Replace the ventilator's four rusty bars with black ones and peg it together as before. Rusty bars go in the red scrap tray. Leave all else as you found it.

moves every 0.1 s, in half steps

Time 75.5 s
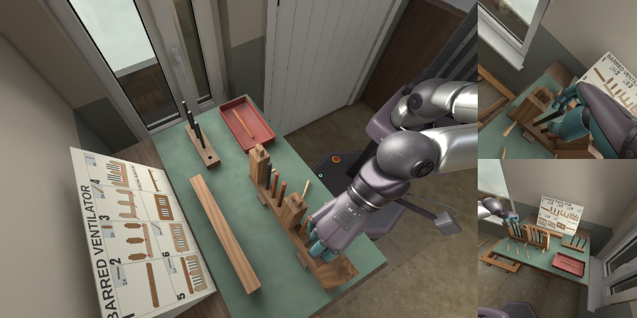C558 R542629273499600496423496437025t515528624i523567625m505568624r490540566l479539559e649579309

R501486504501500502500m502497501e503504497
R501464504499500504500i500499500e507500502
R503442503500500506500m501500500e508494506
R503430503500500508500e509490510
R496432514500500508500e503486512
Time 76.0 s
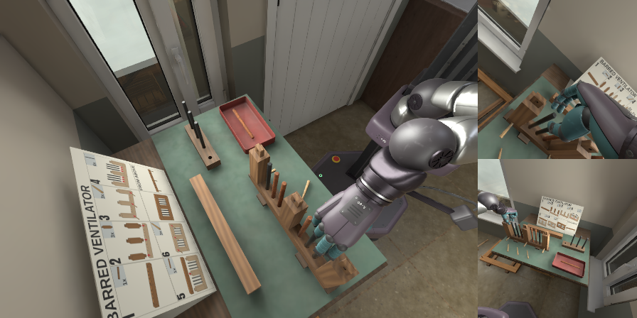C558 R542620273495600496423494437023t515528624i523566625m506566625r490540566l479539559e650579309

R484444532500500506500e494482514
R469466557499500504500e482478516
R456494578e469476515
R459508575e469480513
R473510550
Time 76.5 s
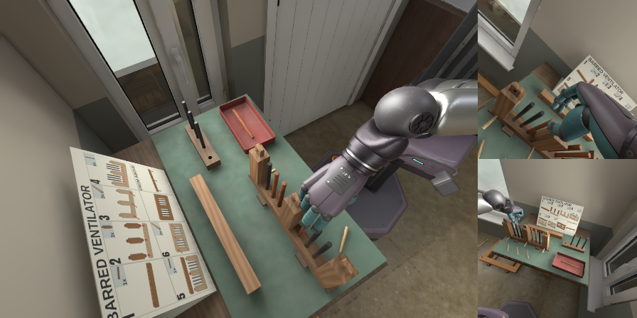C558 R535616285493600496423492437023t515528624i523566625m506566625r490540566l479539560e646574312

hold
R497500509
hold
R499500504
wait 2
R501524502
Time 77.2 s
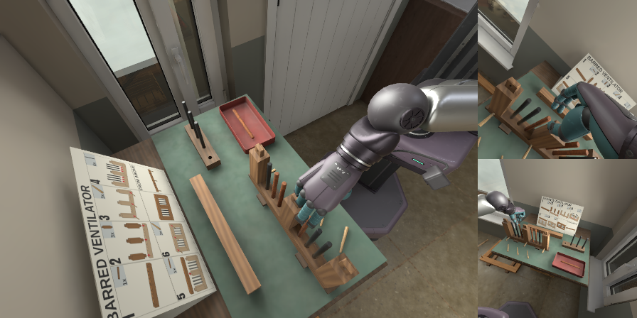C558 R534617286493600496423492437023t515528624i523566625m506566625r490540566l479539559e645574313

R501548502
R501568502e500514487
R501568502e500516485
R499550502
hold
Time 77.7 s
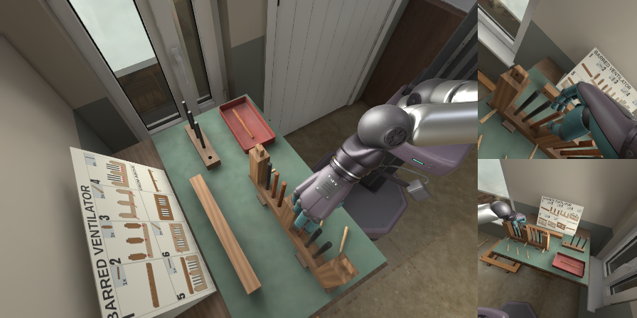C558 R534628286493600496423492437023t515528624i523566625m506566625r490540566l479539559e645576311

hold
hold
hold
Rt500505500i498498500m499497500
Rt500506500i498495499m499495498
Rt500506500i499495499m499495498
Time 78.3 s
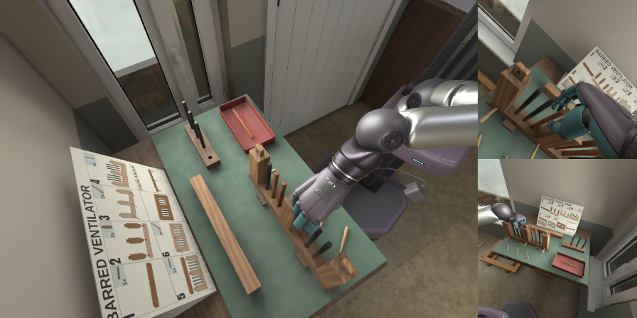C558 R534630286493600496423492437017t515531624i522564625m506563625r490540566l479539559e645576311

Rt501507499i500495499m499495498
Rt501508499i500495499m499495498
Rt501508498
Rt501508498i499495499m499495498
Rt500510497i499495498
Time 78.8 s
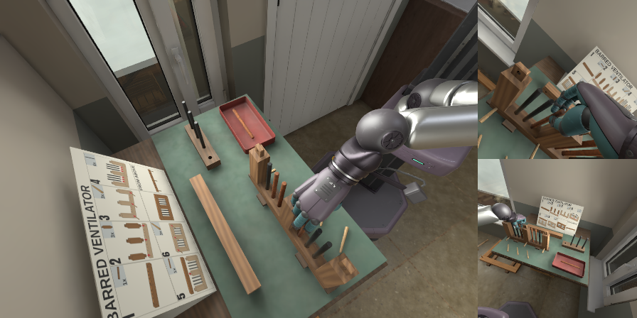C558 R534630286493600496423492437004t516539624i522557624m504559623r490540566l479539559e645576311

Rt500510497m500495497
hold
Rt499510497
Rm500495498
hold
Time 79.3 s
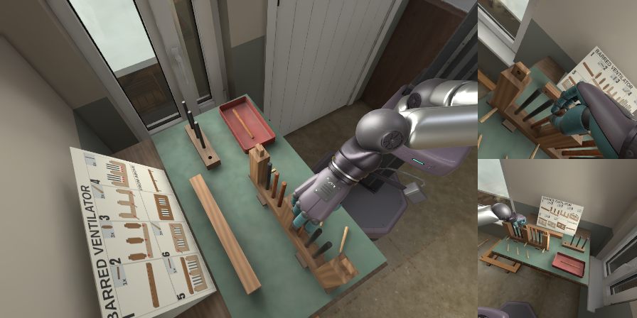C558 R534630286493600496423492437002t516540624i521556623m503558622r490540566l479539559e645576311

hold
R501496502
R501490502
R501480502
R499470504
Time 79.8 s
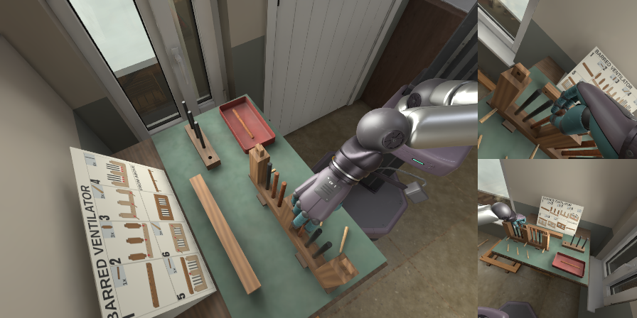C558 R534629286493600496423492437002t516541624i521556623m503559623r490540566l479539559e645576311

R499462504
R499460504
R501470502
hold
hold
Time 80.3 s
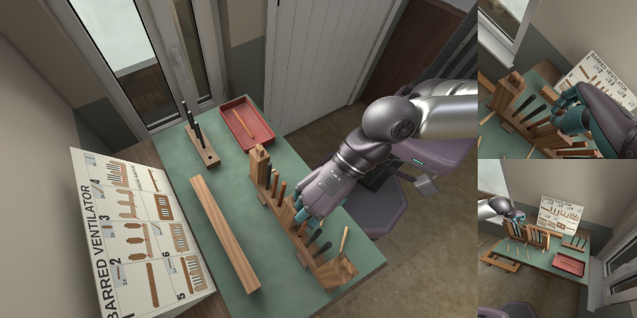C558 R534623286493600496423492437002t516541624i521556623m503559623r490540566l479539559e645574312

hold
hold
R532494522498512501500e539508499
R560492541498524501500e578514502
R577490563498532501500e598518507
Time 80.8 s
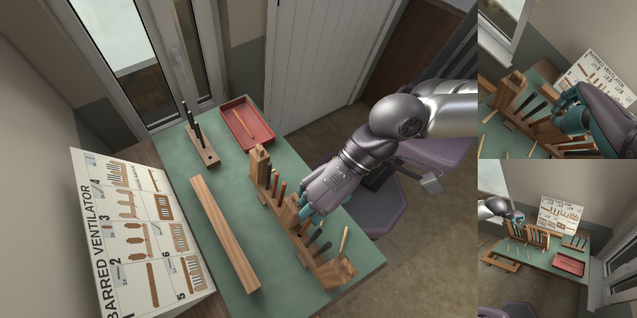C558 R538622288492600496420491441002t516541624i521556623m503559623r490540566l479539559e650575313

R567490580498532499500e584518509
R529492600499524498500
R492496613
R461498622
R447500626e436448531
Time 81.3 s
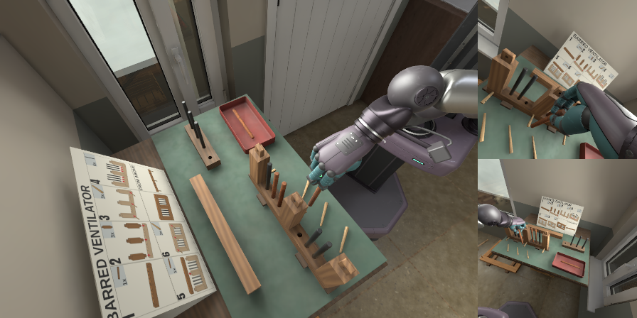C558 R543621308492600496412491454002t516541624i521556623m503559623r490540566l479539559e657573316

R443500625500500500500e427450534
R443500623e421452538
R443500623e419454543
R443498623e416456548
R443498623e413460553
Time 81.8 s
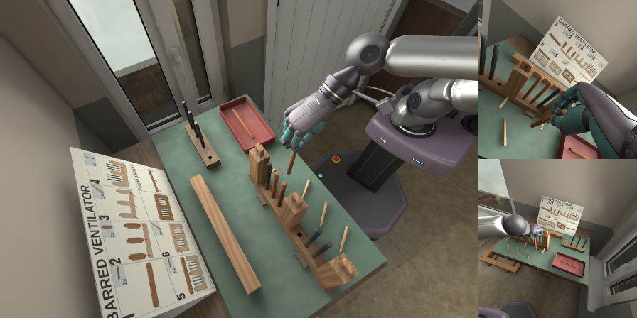C558 R531621333492600496412491454002t516541624i521556623m503559623r490540566l479539560e641562325

R443498623e413464557
R443498623e411470558
R443498623e408478556
R443498623e405488553
R443498623e402498550
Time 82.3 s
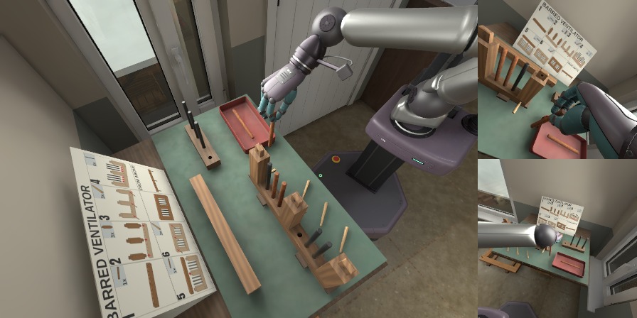C558 R519621358493600496412492454002t516541624i521556623m503559623r490540566l479539560e622557336

R443498623e399506546
R444498623e395514548
R444498623e394520550
R445500625e396528556
R443500623e395532562
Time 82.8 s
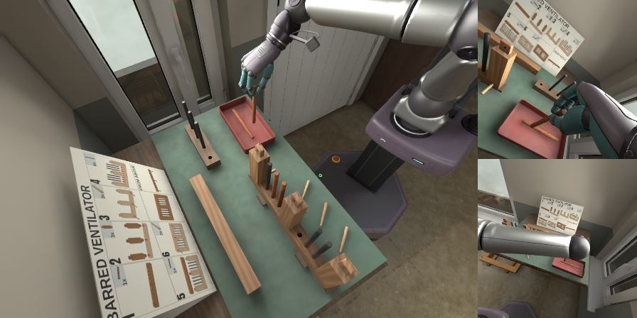C558 R506621384493600496412491454002t516541624i521556623m503559623r490540566l479539559e600560346

R444500623e399538569
R444500623e404542576
R447506618e413544580
R460526591e431540564
R475548557e451532539
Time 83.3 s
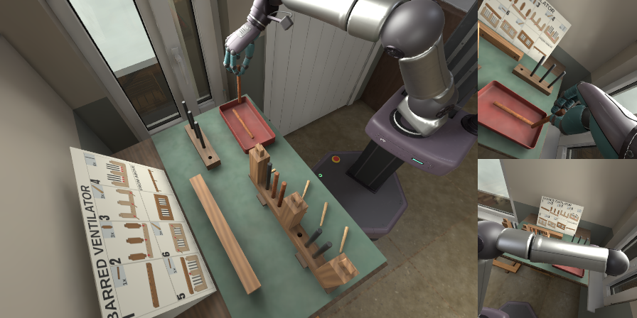C558 R495623408493600496412492454002t516541624i521556623m503559623r490540566l479539559e580568361

R489564526e469526515
R499568504503500503500e482518497
R507552469512500507500
R518534434524500512500
R532524409534500515500
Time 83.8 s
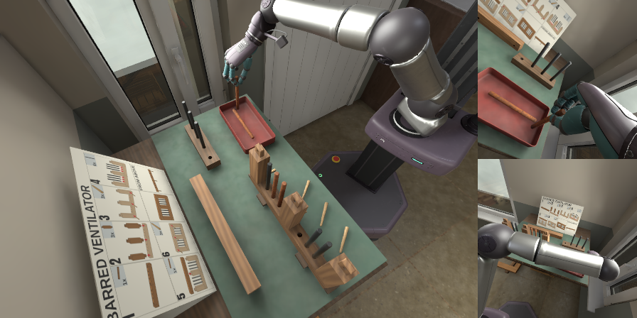C558 R493635407489599501412491453002t516541624i521556623m503559623r490540566l479539559e579570358

R543528404538502516500e592470387
R548544409540502515500e591480392
R547558417541502517500e588490401
R543570427541502517500e577502415
R539580434540502515500e562514421
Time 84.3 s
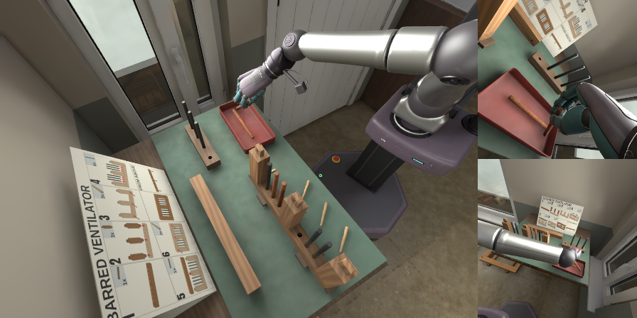C558 R501644389477593529412493452002t516541624i521556623m503559623r490540566l479539559e597566337

R534586444538502516500m501497499e543532421
R528592454538502516500
R522590468535502513500
R515578481531502512500i500497499m500495499
R508552491m500495498
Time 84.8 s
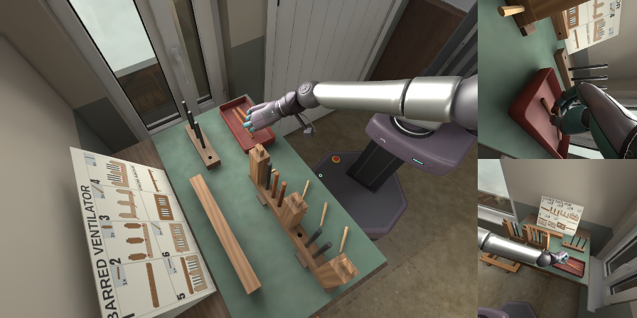C558 R506662381469579552412497452002t516541624i521556623m503560623r490540566l479539559e603578318

hold
R502506501502500501500
hold
hold
R501500502
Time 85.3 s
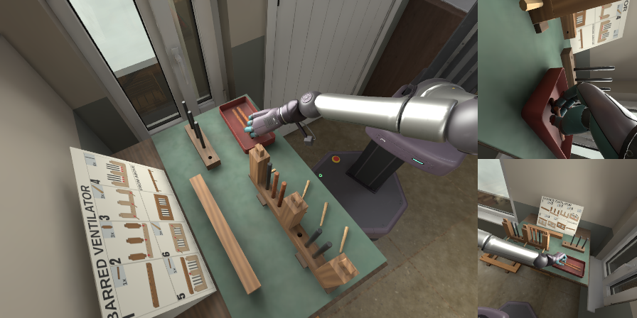C558 R506665380467576556412497452002t516540624i521556623m502559622r490540566l479539559e603584313

Rt500507498i500498499m501496499
R501498502t500502500i500499500m500499500
Rt500499500i500501500m500501500
Rt500497500i500503500m499503500
Rt500495499i500505500m499505500
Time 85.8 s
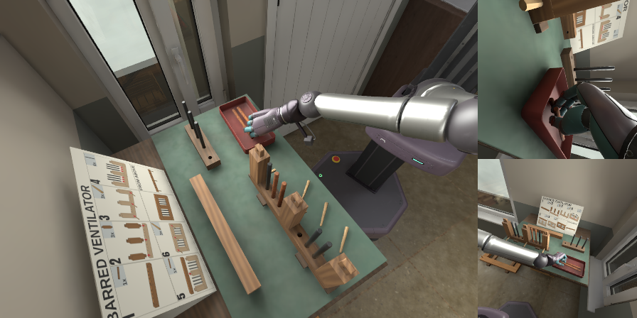C558 R506665380467576555412497452006t516538624i522557623m502561622r490540566l479539559e603584314

Rt499489499i501509501m501509501
Rt499489500i502511502m502506502
Ri502511502m503501502
Rt500498501i502508502m503497502
Ri501502500
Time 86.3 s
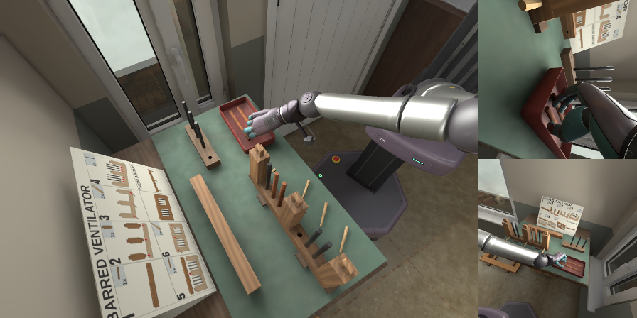C558 R506665380467577555412497452027t515527624i524571626m505567625r490540566l479539559e603584314

Ri500495500
Rm501500500
R502500499
Ri500498500
hold
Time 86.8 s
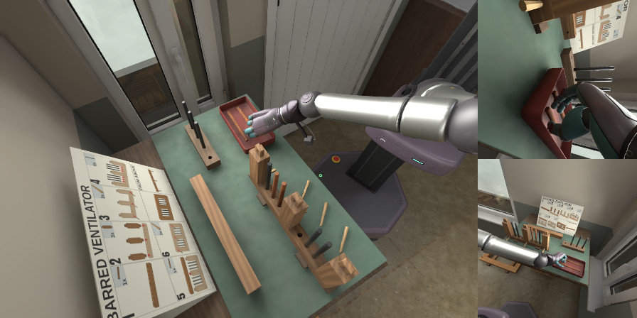C558 R506665380467577555412497452023t515528625i524566626m506566625r490540566l479539559e603584313

hold
R501498502
R502480499
R501440496e535436535
R497406488496502499500e553394572
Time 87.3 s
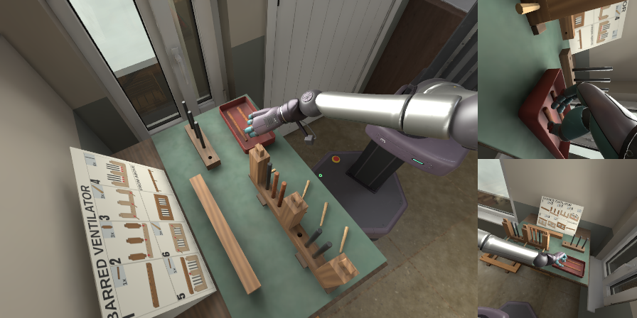C558 R507662380467577556412498452023t515528625i524566626m506566625r490540566l479539559e605580315

R485388486487504498500e553376603
R469386486477508499500e537402596
R451390489468512499500e509450558
R441396490462516497500e485492519
R438400489458518493500e465514502
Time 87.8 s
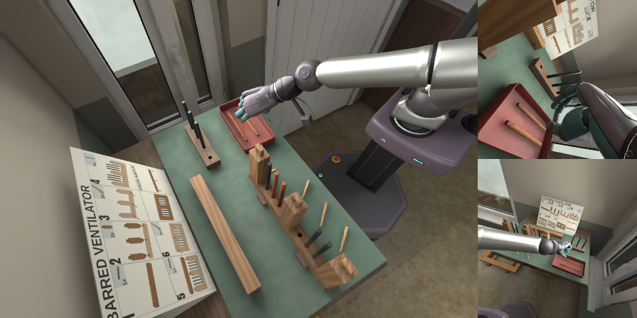C558 R500640376471585543410491458023t515528625i524566626m506566625r490540566l479539559e610564330

R439402491458518493500e455520503
R436402490457518494500e450516513
R447418491463514496500e453512516
R465448496476508497500
hold
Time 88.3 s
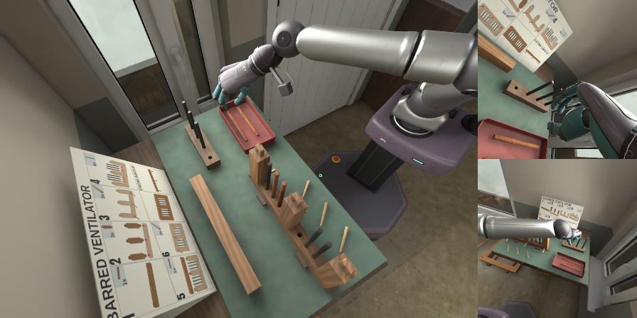C558 R488622373479595522405485471023t515528625i524566626m506566625r490540566l479539559e601567331

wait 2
R502498499
hold
R496496499498502501500
R482488497494502502500e482514497
R460478493490504503500e463528494
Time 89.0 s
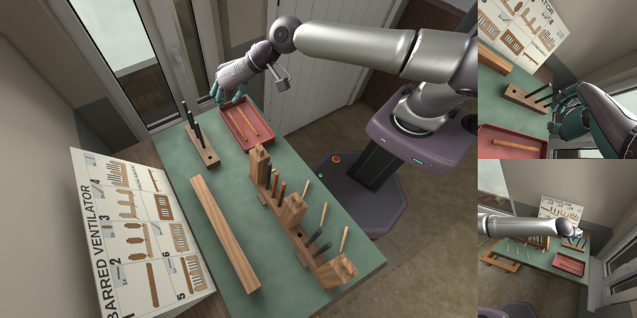C558 R486621372479596519405485473023t515528625i524566626m506566625r490540566l479539559e600568332

R440472488486504502500e441544497
R423474481483504499500e421558500
R417486472479500494500e407570509
R419502466478498490500e403578516
R427520465479496485500e407578525
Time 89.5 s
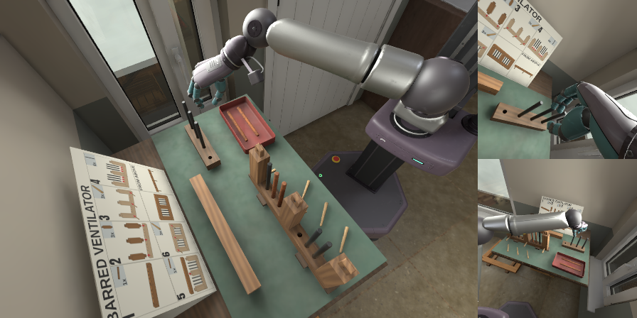C558 R471617367482598508404484476023t515528625i524566626m506566625r490540566l479539559e584580332

R442532467481496485500e421572528
R459536475485496484500e440558528
R476528482e459540518
R491514490494498493500
R499504496
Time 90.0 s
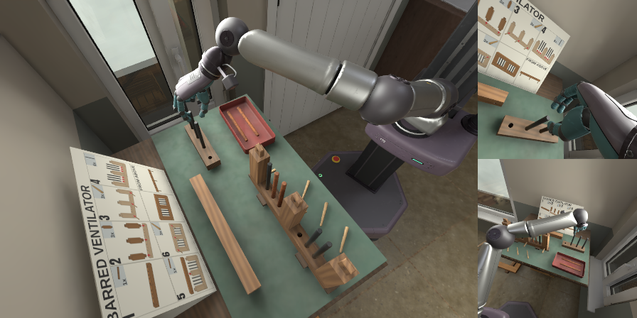C558 R463623362491600498404491475023t515528625i524566626m506566625r490540566l479539559e572591337

hold
hold
hold
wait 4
R504522499
R503548497
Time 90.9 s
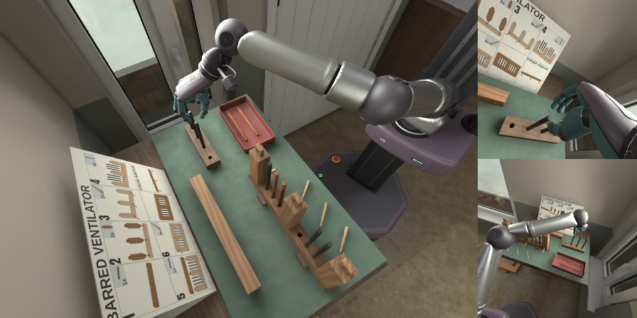C558 R463625361492600498404491475023t515528625i524566626m506566625r490540566l479539559e572591337

R503568497
R502570499e498526480
R502550499
R502526499
hold
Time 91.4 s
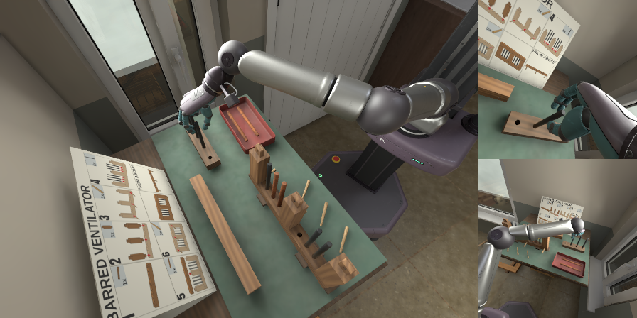C558 R463636361492600498404491475023t515528625i524566626m506566625r490540566l479539559e572595334

hold
hold
Rt500507499i498498500m499496499
Ri498495498m499495498
Rt500507499m499495498
Rt501506500i499495499m499495498
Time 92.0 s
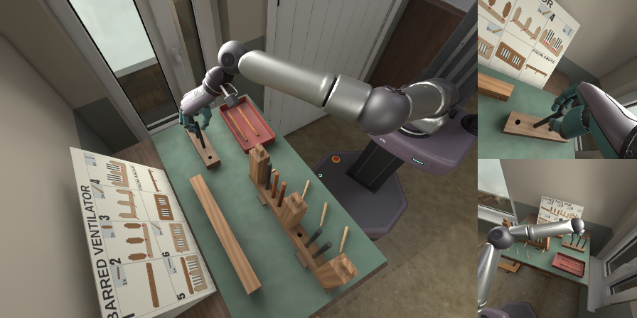C558 R463636361492600498404491475011t515535624i522561624m505561623r490540566l479539559e572595334

Rt501506499i500497499m499495498
Rt501507499i500497499
Rt501508498i500496499m499495498
Rt500509498m500495498
Rt499510497m500495497
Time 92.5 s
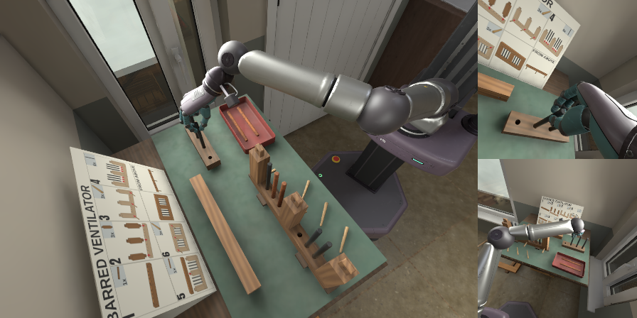C558 R463636361492600498404491475003t517539624i522558624m504558622r490540566l479539559e572595334

Rt499510497i499497500
Ri499497499
hold
hold
R502494501
R502488501
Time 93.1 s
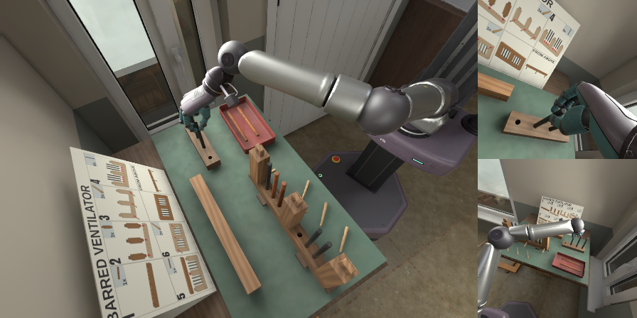C558 R463636361492600498404491475003t516540624i521558624m504558622r490540566l479539559e572595334

R502472501
R502456501
R502442499
R502440499
R502454499
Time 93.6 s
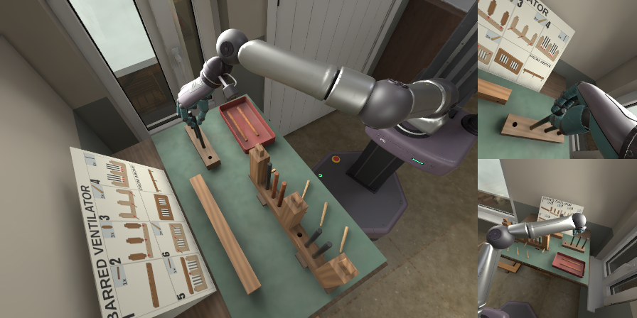C558 R463628361492600498404491475003t516540624i521558624m504558622r490540566l479539559e572592336

hold
hold
R502496501
hold
hold
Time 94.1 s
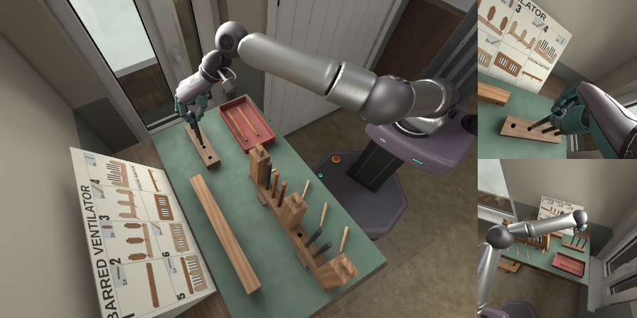C558 R463625361492600498404491475003t516540624i521558624m504558622r490540566l479539559e572590337

R524478474500498500500e518496478
R546460445500496500500e541484457
R566460412500490500500e563478438
R575474394500486500500e574476432
R577490386499482498500e578482433
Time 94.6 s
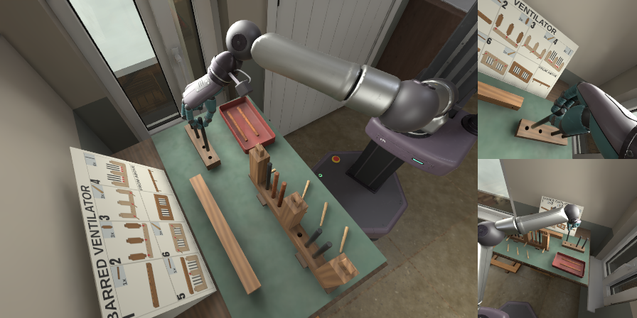C558 R472620349492600497405491471003t516540624i521558624m504558622r490540566l479539559e581587328

R578494381499482498500e579484437
R578496381499482498500e581488441
R578498381499482498500e582490447
R578498381499480498500e580492452
R578498381499480498500e579494456
